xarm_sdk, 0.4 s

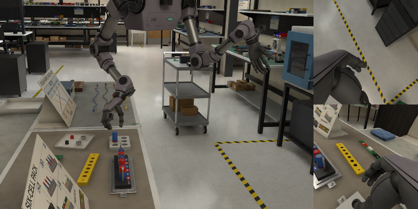R 151 -369 113, 37 -6 -93, -14 -99 1, 43, tips 15 18 124, 23 75 125, 5 75 125, -11 40 66, -27 37 59. L 526 349 388, 81 -4 -58, 45 -61 66, 96, tips 15 12 123, 26 -105 124, 5 -106 125, -16 -106 122, -40 -102 103. Base. Camera 1371 -1272 672, -69 67 -29, 69 72 2
right.set_servo_cartesian([151.1, -368.8, 112.6, 179.6, -21.8, -7.8])
right.set_gripper_position(377)
right.move_thumb(14.9, 17.8, 124.2)
right.move_index(23.0, 75.3, 125.1)
right.move_middle(5.0, 75.5, 125.1)
right.move_ring(-11.3, 39.8, 65.7)
right.move_little(-27.0, 37.5, 59.0)
left.set_servo_cartesian([526.1, 348.8, 388.4, 131.6, -28.3, 64.3])
left.set_gripper_position(850)
left.move_thumb(15.0, 12.0, 123.1)
left.move_index(25.9, -105.4, 124.4)
left.move_middle(5.0, -106.2, 125.3)
left.move_ring(-16.1, -106.4, 121.7)
left.move_little(-39.7, -102.1, 103.2)
base.move(0.0, 0.0, 0.0)

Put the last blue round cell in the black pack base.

right.set_servo_cartesian([121.6, -351.3, 94.0, 180.1, -21.8, -6.0])
right.move_thumb(15.1, 18.2, 123.9)
right.move_index(23.2, 75.5, 124.9)
right.move_middle(5.0, 76.0, 125.0)
right.move_ring(-11.4, 39.7, 65.7)
right.move_little(-27.4, 37.7, 58.7)
left.set_servo_cartesian([526.2, 348.6, 388.4, 131.6, -28.3, 64.4])
left.move_thumb(15.0, 11.9, 123.1)
base.move(-0.1, 0.0, 0.0)
